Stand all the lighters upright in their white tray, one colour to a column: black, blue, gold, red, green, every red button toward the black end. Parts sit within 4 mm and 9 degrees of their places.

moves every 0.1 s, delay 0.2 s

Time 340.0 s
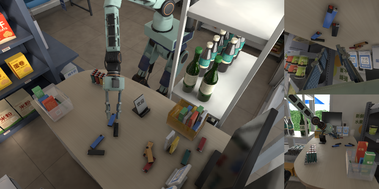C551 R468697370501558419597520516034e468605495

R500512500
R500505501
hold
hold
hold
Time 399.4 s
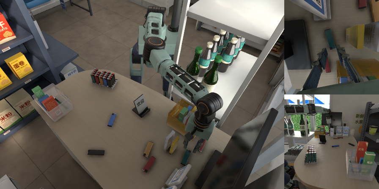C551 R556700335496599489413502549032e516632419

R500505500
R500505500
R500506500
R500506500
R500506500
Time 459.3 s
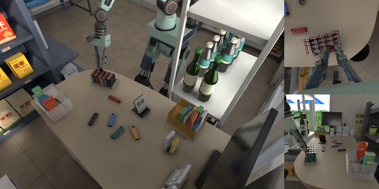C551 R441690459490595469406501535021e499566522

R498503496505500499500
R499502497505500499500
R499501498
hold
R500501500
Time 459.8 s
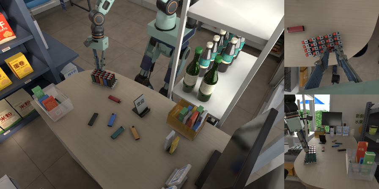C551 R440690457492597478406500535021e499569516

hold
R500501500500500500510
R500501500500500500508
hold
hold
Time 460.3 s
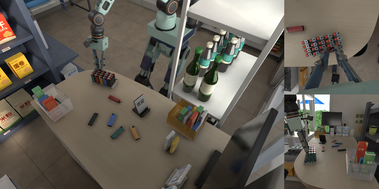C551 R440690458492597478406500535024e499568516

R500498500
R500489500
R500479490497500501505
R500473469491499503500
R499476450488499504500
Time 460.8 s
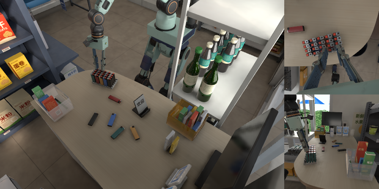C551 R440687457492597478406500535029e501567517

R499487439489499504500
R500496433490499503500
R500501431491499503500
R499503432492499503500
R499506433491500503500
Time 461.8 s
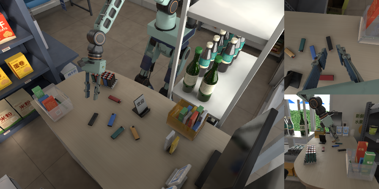C551 R439688392482582446405500531034e493590492

R499533494495500502500
R499514499
hold
hold
hold
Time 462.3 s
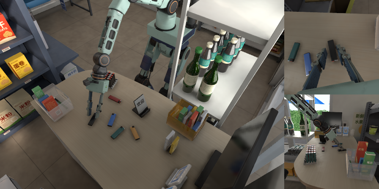C551 R439706385479576439405499531034e486600490

R501506500
R500511500500501500500
R500511500
R500507500500501500480
hold
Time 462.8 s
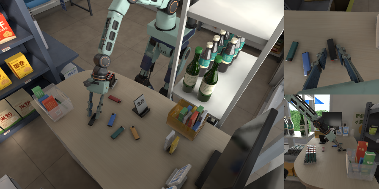C551 R439709385479576439405500532034e485602489

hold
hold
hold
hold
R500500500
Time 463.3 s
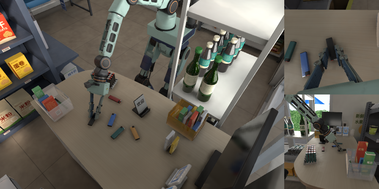C551 R439710386478576439405499533023e485603489

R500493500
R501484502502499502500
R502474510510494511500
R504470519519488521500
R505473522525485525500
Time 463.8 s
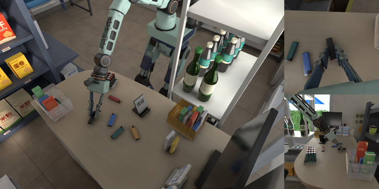C551 R439704388476578443404491528023e491596488

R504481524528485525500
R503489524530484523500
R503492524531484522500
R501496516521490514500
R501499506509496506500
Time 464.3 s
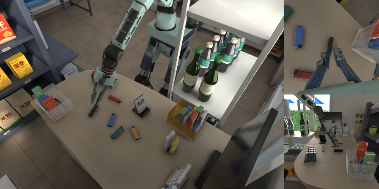C551 R442694400454585474416449483014e521589476

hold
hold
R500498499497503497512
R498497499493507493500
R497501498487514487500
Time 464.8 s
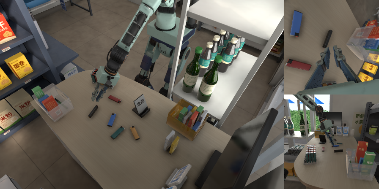C551 R442694402451585479418447479014e524590475

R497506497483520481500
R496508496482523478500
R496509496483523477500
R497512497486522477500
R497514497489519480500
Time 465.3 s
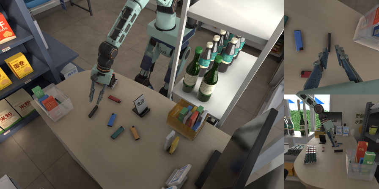C551 R441697400471590467405478523026e508589481

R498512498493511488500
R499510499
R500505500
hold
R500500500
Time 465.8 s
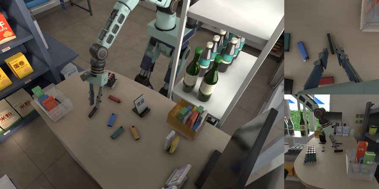C551 R440702399482590461409499541026e499593484

hold
hold
R500504500
R500508501500501499500
R500511500
R500511500
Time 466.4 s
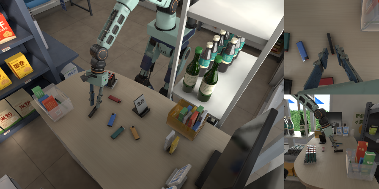C551 R440704400482591462409500542026e499594483

R500510500
R500508500
R500505500
hold
hold
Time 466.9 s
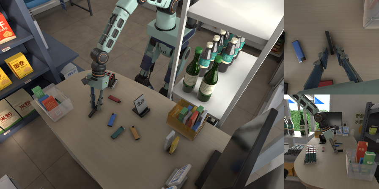C551 R440709399482591461409500542026e498597482

R500500500500500500474
hold
hold
hold
hold
hold
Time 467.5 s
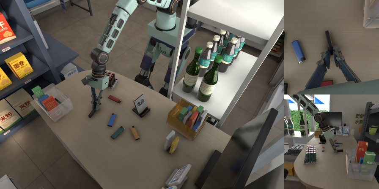C551 R440709399482591461409500542011e498597482

hold
hold
R500491500
R500481501502498502500
R497473509512490512500
R493470515523483522500
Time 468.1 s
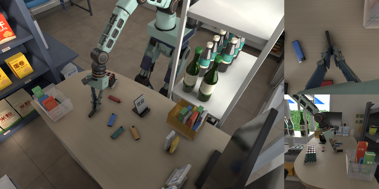C551 R439706399482591462409499542011e499594483

R491475518530479525500
R490484519533478524500
R489493519536479521500
R489497519538480519500
R489500520540481515500
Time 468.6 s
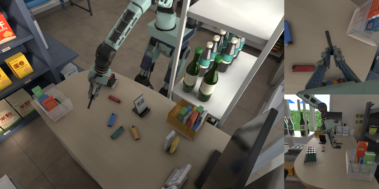C551 R436694409456590495410456497011e518597472

R488500520542482512500
R488500520543484509500
R489501520543487506500
R488503520543490503500
R489505518540493501500
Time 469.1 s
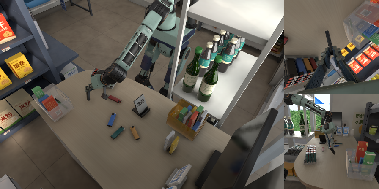C551 R430693419433564537432466436011e521621461

R493509511525496500500
R498511505509499500500
R500510502
R500509501500500500529
R500505500
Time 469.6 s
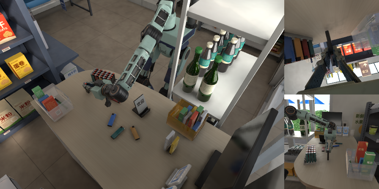C551 R426697425429542556438499422011e515644461

hold
hold
hold
hold
hold
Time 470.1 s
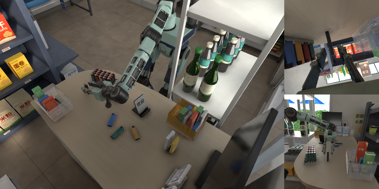C551 R426699425428542556438499422040e515645461

hold
R500491500
R500481500499500500500
R500468500493501501500
R500462500486504501500
R501472502474508500500e512440505
R500487503464512500500e511436512
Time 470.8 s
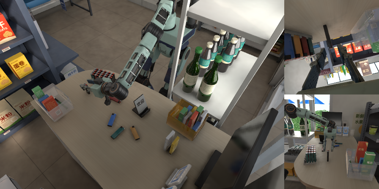C551 R426688425429545554437493423040e519629460

R501494503460516499500
R500497503460519497500
R499498504462521494500
R499498504463523492500
R499498504465525490500
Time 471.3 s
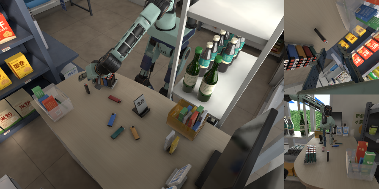C551 R426683427442575530420453463040e520598470

R499498504466526487500
R499499504468527484500
R498500504471528483500
R498509503476526482500
R498518503480522482500
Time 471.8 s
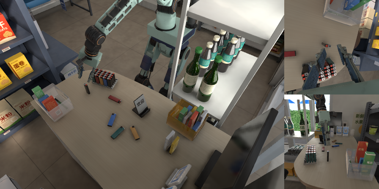C551 R426682429468595496411471535040e509583486

R499525502489513489500
R500527500496504496500
R502523499
R500514501500499500474
R499506501
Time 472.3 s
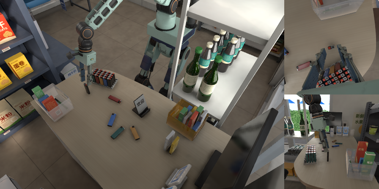C551 R425693430484596479422500562040e499586490

hold
hold
hold
hold
hold
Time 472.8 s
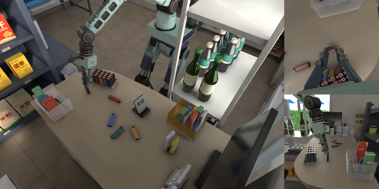C551 R425695430483596479421500561023e498586490

hold
R500490500
R501478501498499498500e503491507
R504459505491494492500e492481528
R508444510483488485500e480476548
R519442519477485481500e479475558
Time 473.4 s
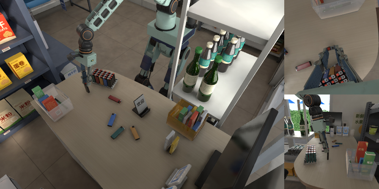C551 R426689430486596476420503560022e498582495

R532453525475484482500
R545470529479486487500
R554485532485490493500
R560499533493494502500
R561510532500498510500
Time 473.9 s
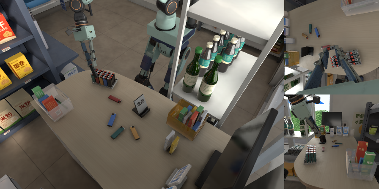C551 R442665443519580443414542529022e496567524

R554525526507501517500
R542539519512504521500
R528549510514505521500
R516548504512504519500
R506533499507502511500
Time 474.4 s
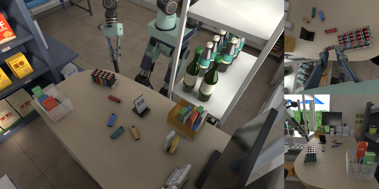C551 R469678456497586449407516532022e518556530

R500516498
R498506499501500500500
hold
R500499499
hold
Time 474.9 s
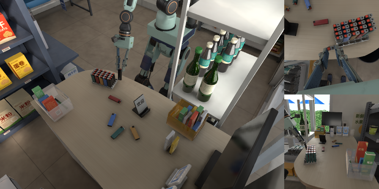C551 R471691455484589457406500535022e515558525

hold
R484501506
R471502512499501499500
R477502510
R493501503500501500500
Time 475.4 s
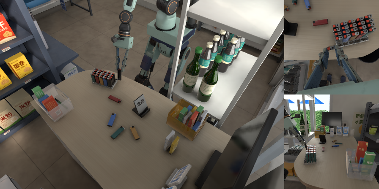C551 R467691457483589457407500536022e512559526

hold
hold
hold
R500501500
R500502500
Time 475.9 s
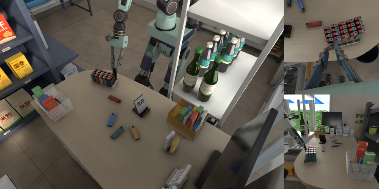C551 R463691459483589457407500537022e511559526

R500503501
R500504501
R500504499502500499500
R499504497505500498500
R499504496507500498500
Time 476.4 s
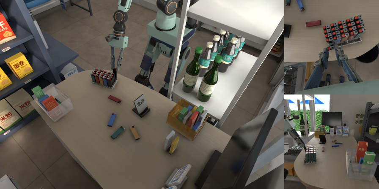C551 R463693459484589457407500537022e510560525

R498503495507500498500
R498503495507500498500
R498503496507500498500
R498502496506500498500
R498501495504500498500
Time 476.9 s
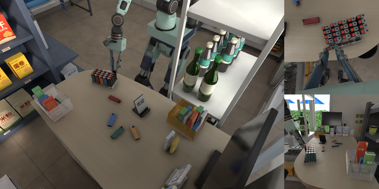C551 R463694457488594469407501537022e515562513

R498500495503500499500
hold
hold
R500500500
hold
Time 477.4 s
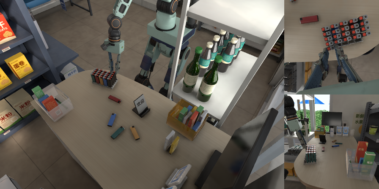C551 R462695455491596475407501537022e516564509

R500500499500500500510
R500500499500500500506
R500500500
hold
R500499501
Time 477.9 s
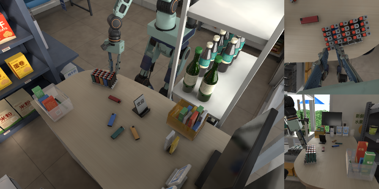C551 R462695454491596475407501537029e516564508

R501493502
R501485502500499500505
R504478493501490503500
R506478481502479507500
R508490468503469511500
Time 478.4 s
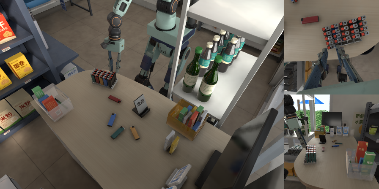C551 R462690455491596474406500534032e519561511

R508502458503463513500
R508510454504461513500
R508510452504459514500
R508510452504459515500
R509510452504459515500
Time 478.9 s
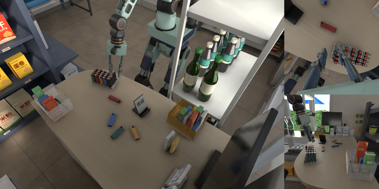C551 R466688435486595474407478471034e518566503

R509510453505460515500
R508510454505461515500
R509510453506461515500
R508510453506461516500e502524473
R508510452507460516500e502526473
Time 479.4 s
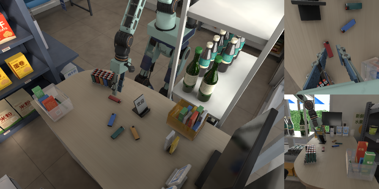C551 R470694408481594471463466414034e516577489

R509510453507461516500
R509510452507461516500
R508511454508462516500
R507513455508463516500
R507515458508465515500
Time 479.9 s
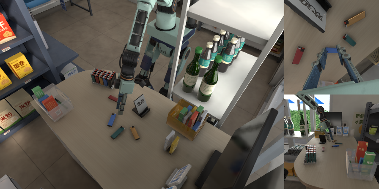C551 R475699382475592470542482411034e515594474

R505513474505478509500
R501510491
R499505499
R500502500499500500500
hold
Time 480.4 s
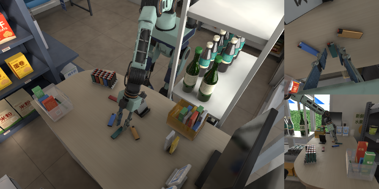C551 R477705367472591469576501435034e515607467

R500500500499500500500
hold
hold
R500505500
R500509500
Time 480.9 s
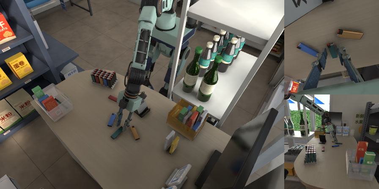C551 R477706367472590468576500435034e515607468

R500510500
R500507500500500500480
R500504500
hold
hold
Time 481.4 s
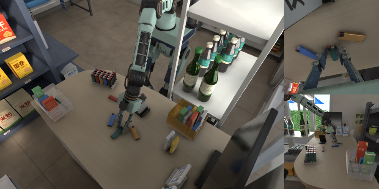C551 R477709367472590468576500435029e515609467

hold
hold
R500500500
R500492500
R500481501499501499500
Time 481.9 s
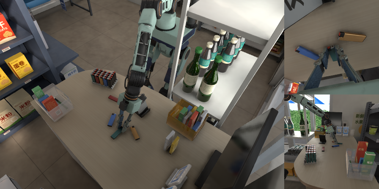C551 R477709367472590468576500435022e515609467

R500461506492510492500
R499447511485520483500
R499446519482525477500
R500458525482527474500
R501472532483527472500
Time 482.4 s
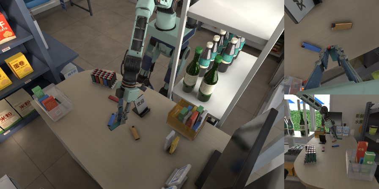C551 R477689372481588456554472421022e510590479

R501481539484526470500
R501490542487523470500e464482553
R501496541489520471500e460493553
R502500541491519470500
R501501542492518469500
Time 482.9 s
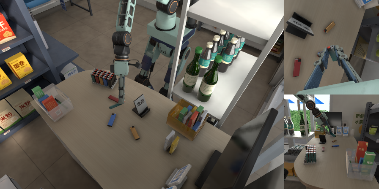C551 R478680393500577436491437423022e495576507

R501503542492518467500
R501506541492518465500
R501509537493517463500
R500514531495516460500
R500520523496514460500
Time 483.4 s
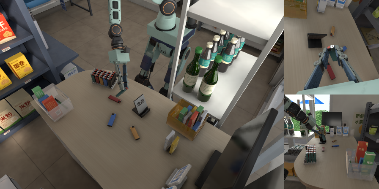C551 R479684416519561423431453446022e468592541

R500527515498512463500
R500527510499508471500
R500521505500504485500
R500513501
R500509500501500500500
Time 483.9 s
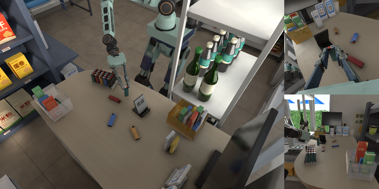C551 R479696424534542416407499462022e456622558

R500507500500500500518
R500503500500500500500
hold
R500500500
hold
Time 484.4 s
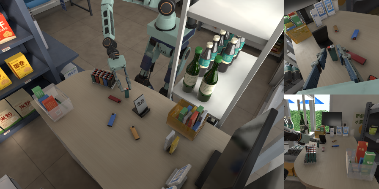C551 R479699424534543416407499463040e456624557

hold
R500500500506500502500
R500499500512500505500
R501498499519500508500
R501498500525500510500e543413436
R500496499521500509500
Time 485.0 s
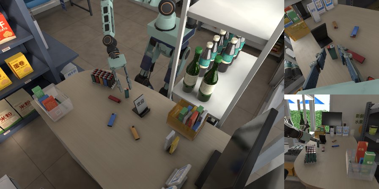C551 R479699424530558425407500463041e461605545

R499496499514500507473
R499499500508500504500
hold
R500500500
hold
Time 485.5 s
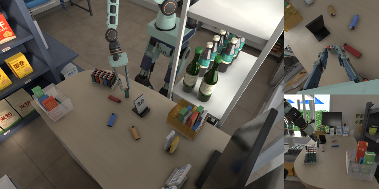C551 R479697423523577440407499463023e476584527

hold
hold
hold
R500492501
R500485506500501500500
R502485527499506500500
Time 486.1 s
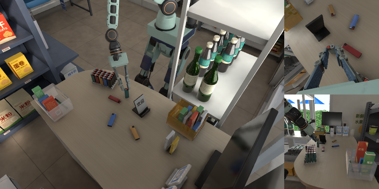C551 R479697424523577440407499463022e477583527

R504490550498510500500
R500494562498513500500
R494497562498515500500
R483498556496517500500
R473498553495519500500
